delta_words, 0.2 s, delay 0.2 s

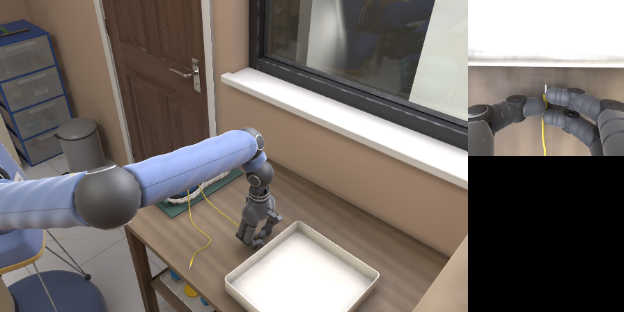R 57 956 861, 0 100 0, -76 0 -65, 0, tips 0 -12 159, 15 9 160, -15 7 160. Base. Camera 961, -1 59 81, 100 2 0

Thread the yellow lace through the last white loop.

R right 0 open 7t500493499i500509499m500510500 B500500500
